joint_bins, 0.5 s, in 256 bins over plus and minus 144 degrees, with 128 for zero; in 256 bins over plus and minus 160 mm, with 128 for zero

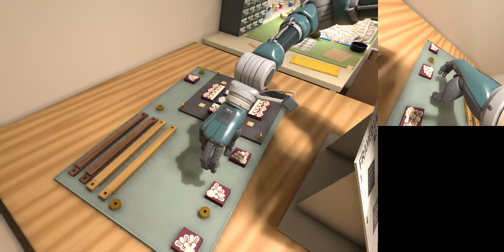R joints 67 45 -94 111 64 -37 3, 452 3 75, 2 5 -100, 38 92 5, 52, tips 15 13 124, 24 80 125, 7 80 125, -10 40 66, -21 39 60. Torso joints 696. Base. Camera 407 396 522, 23 -71 -66, -94 -34 3

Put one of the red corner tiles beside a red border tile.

127 121 126 124 132 130 120 139 128 128 128 128 128 128 128 128 128 128 128 128 128 128 128 128 128 128 128
